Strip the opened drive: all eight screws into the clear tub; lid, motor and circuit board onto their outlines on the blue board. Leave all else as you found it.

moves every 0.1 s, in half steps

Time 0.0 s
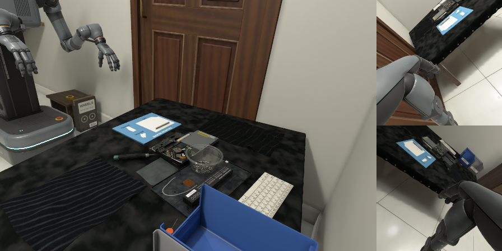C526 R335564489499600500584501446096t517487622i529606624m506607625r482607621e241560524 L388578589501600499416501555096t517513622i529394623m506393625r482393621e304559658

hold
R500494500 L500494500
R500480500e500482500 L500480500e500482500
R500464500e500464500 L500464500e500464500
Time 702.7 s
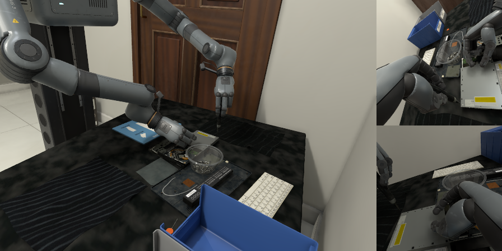C526 R514604434564562545558499419004t516532623i525560625m506544575r487540566e410531384 L540582449506600496505504600007t516466623i524443624m506441624r486457556e494508545

L500498500
hold
Rt501502500i500498500
R503502500t501504500i500496500
R506504503i500496500
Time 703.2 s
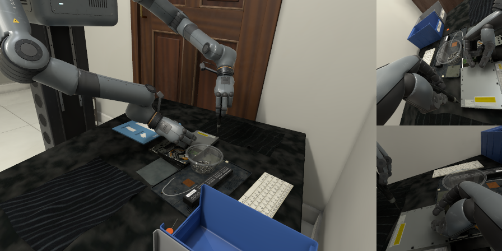C526 R514605435564562545558500419000t517535623i524558625m506544575r487540566e410531384 L540582449506600496505504600007t516466623i524443624m506441624r486457556e494508545

R506506503t500503500i500495500
R500510500499500501500t500503500i500495500
R499510499i500495500
R500508500t500503501i500496500
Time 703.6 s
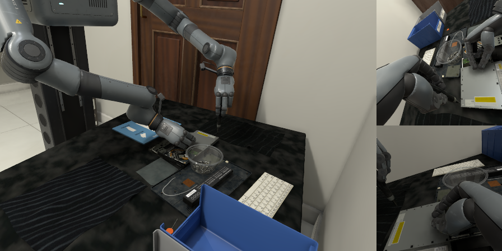C526 R514607435563563545558500419000t517538623i524553625m506544575r487540566e411531386 L540582449506600496505504600007t516466623i524443624m506441624r486457556e494508545

R500506500t500503501
Rt500504500
Rt500503499i500495499m500500499
Ri500497499r500500499
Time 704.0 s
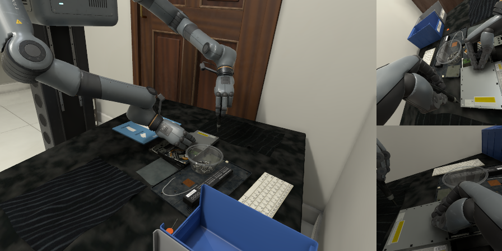C526 R514607435563563545558500419000t518540624i524551625m506544574r487540566e411531386 L540582449506600496505504600007t516466623i524443624m506441624r486457556e494508545

Ri500497499
Rt500504499i500496499m500500498r500500498
R500502500
R500504500m500500498r500500498
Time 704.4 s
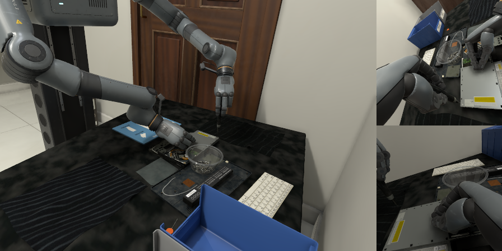C526 R514607435563563545558500419000t518540624i524551625m506544573r487540565e411531386 L540582449506600496505504600007t516466623i524443624m506441624r486457556e494508545

Rt499502499i500497499r500500499
Rm500499500r500500501
Rm500500501r500500501
Rt499503499m500500501
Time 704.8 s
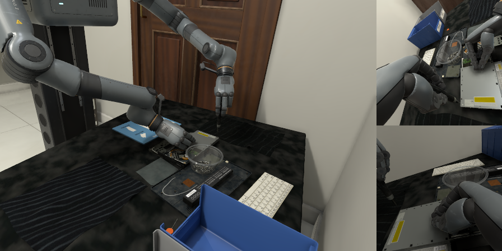C526 R514607435563563545558500419000t518539624i524551625m506544572r487540565e411531386 L540582449506600496505504600007t516466623i524443624m506441624r486457556e494508545

Rt499503499
Ri500498499
R500506500t499502499
Rm500500499
Rr500500499
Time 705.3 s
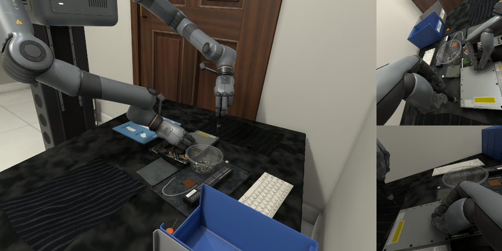C526 R515607435563563545558500419000t518539624i524550625m506544572r487540565e411531387 L540582449506600496505504600007t516466623i524443624m506441624r486457556e494508545

hold
hold
Ri500500499m500500499
Rt498502499
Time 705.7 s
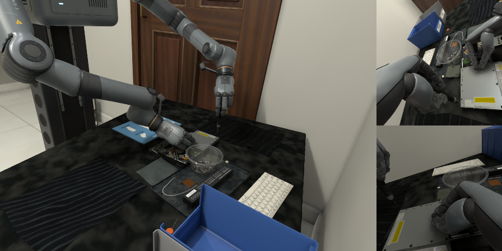C526 R515607435563563545558500419000t518539623i524550625m506544571r487540564e411531387 L540582449506600496505504600007t516466623i524443624m506441624r486457556e494508545

Rr500500499 L500500500499508501500
Ri500501500 L503500500500524503500
Rt498502499 L506500497501544504500
L507498496501570507500
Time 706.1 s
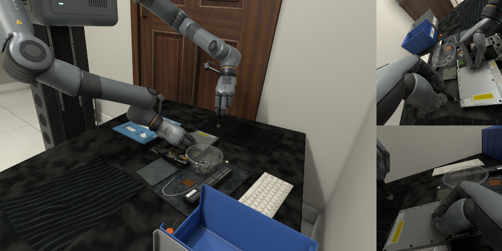C526 R515607435563563545558500419000t518538623i524550625m506544571r487540563e411531387 L541582449504600496523503597007t516466623i524443624m506441624r486457556e497508541

L507498496500588508500
Rt498501499 L507498499497596509500
Ri500502500 L506500503497596509500
L504500504496596504500
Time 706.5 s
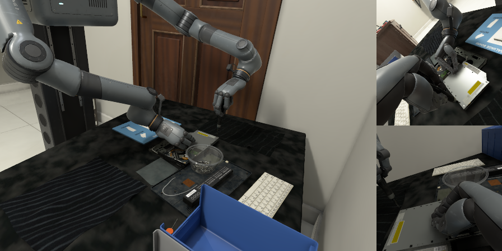C526 R515607435563563545558500419000t518538623i524549625m506544571r487540563e411531387 L542582448496600495574506567007t516466623i524443624m506441624r486457556e505509521

L504500504494596500500
L503502506494596497500
L500502506496586496500e511484429
L497504506497562494500
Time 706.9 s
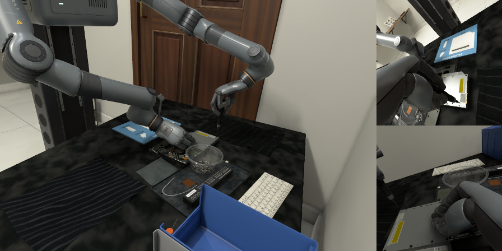C526 R515607435563563545558500419000t518538623i524549625m506544571r487540563e411531387 L542582450492600494600507495007t516466623i524443624m506441624r486457556e509506502

L497504506499536496500
R499504501 L499502504500516497500
hold
hold
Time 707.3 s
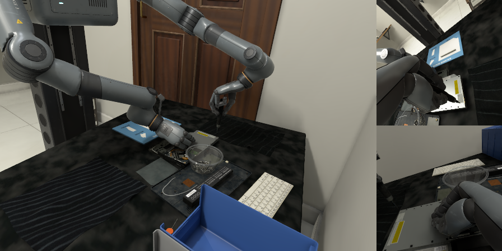C526 R515607435563563545558500419000t518538623i524549625m506544571r487540563e411531387 L542583450494600494597505478007t516466623i524443624m506441624r486457556e509506501

R499504499
Rt498501499
Ri500503500
hold
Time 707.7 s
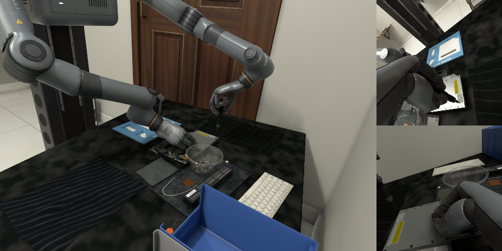C526 R515607435563563545558500419000t517538622i524549625m506544571r487540563e411531387 L542583450494600495597505478007t516466623i524443624m506441624r486457556e509506501

hold
Rt498501500
hold
L501504499
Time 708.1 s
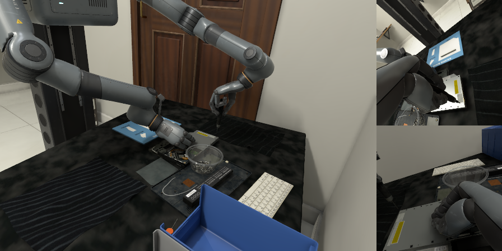C526 R514607435563563545558500419000t517538622i524549625m506544571r487540563e411531387 L542583450494600495598505478007t516466623i524443624m506441624r486457556e509506501

L503508497501500499500
L501510499
L500510500
L501508501
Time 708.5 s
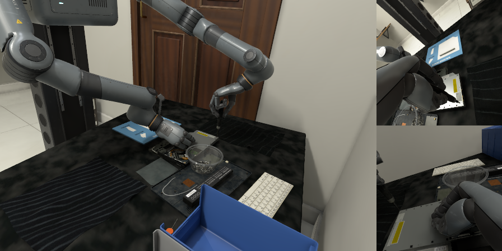C526 R514607435563563545558500419000t517538622i524549625m506544571r487540563e411531387 L542585450494600495598505478007t516466623i524443624m506441624r486457556e509506499

hold
Ri500502500 L500502500
L500502500
L500502500
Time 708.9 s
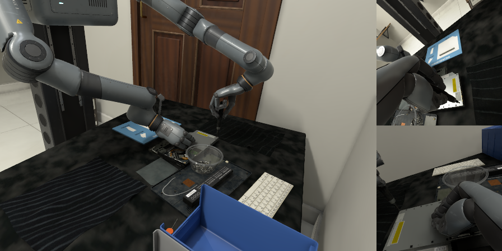C526 R514607435563563545558500419000t517538622i524549624m506544571r487540563e411531387 L542585450494600495598504478007t516466623i524443624m506441624r486457556e509506499

hold
hold
hold
L500498500
L499496501
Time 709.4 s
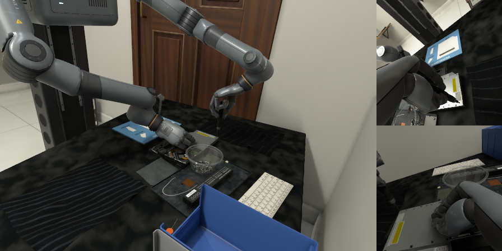C526 R514607435563563545558500419000t517538623i524549624m506544571r487540563e411531387 L542585450494600495598504478007t516466623i524443624m506441624r486457556e509506499

L500500503
L501504501
hold
hold
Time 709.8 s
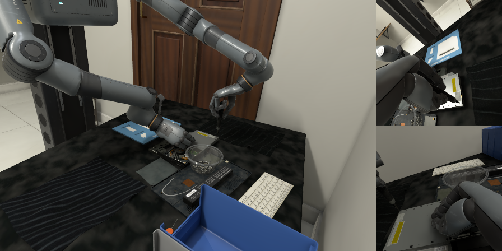C526 R514607435563563545558500419000t517537623i524549624m506544571r487540563e411531387 L542586450494600495598504478007t516466623i524443624m506441624r486457556e509507499

hold
L500498500
L497496500
L499498501
L500504500
